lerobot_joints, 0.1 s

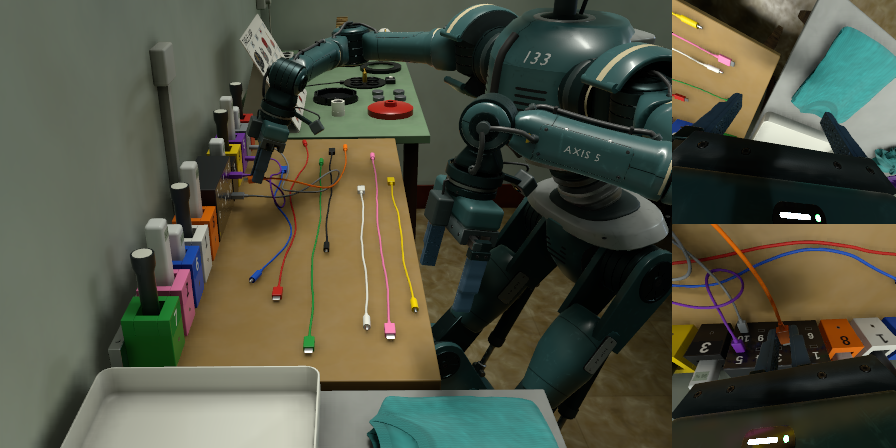R joints 82 60 -84 108 68 -79 58, 510 -291 109, 34 -6 -94, 15 99 -1, 16. L joints 85 74 -74 117 87 -91 34, 428 328 180, 21 -3 -98, 14 99 0, 110. Torso joints 314. Base. Camera 835 1015 638, -32 -84 -43, -93 36 -2
{"right_j1.pos": 81.8, "right_j2.pos": 59.9, "right_j3.pos": -84.4, "right_j4.pos": 107.6, "right_j5.pos": 68.4, "right_j6.pos": -78.9, "right_j7.pos": 57.7, "right_grip.pos": 14, "left_j1.pos": 85.2, "left_j2.pos": 73.7, "left_j3.pos": -74.0, "left_j4.pos": 116.6, "left_j5.pos": 87.0, "left_j6.pos": -90.7, "left_j7.pos": 34.1, "left_grip.pos": 100, "t1.pos": 314.1, "forward.pos": 0.0, "left.pos": 0.0, "turn_left.pos": 0.0}

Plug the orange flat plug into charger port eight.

{"right_j1.pos": 78.4, "right_j2.pos": 57.0, "right_j3.pos": -85.4, "right_j4.pos": 103.3, "right_j5.pos": 64.1, "right_j6.pos": -77.6, "right_j7.pos": 66.0, "right_grip.pos": 0, "left_j1.pos": 85.2, "left_j2.pos": 73.7, "left_j3.pos": -74.0, "left_j4.pos": 116.6, "left_j5.pos": 87.0, "left_j6.pos": -90.7, "left_j7.pos": 34.1, "left_grip.pos": 100, "t1.pos": 314.1, "forward.pos": -0.1, "left.pos": 0.0, "turn_left.pos": 0.0}
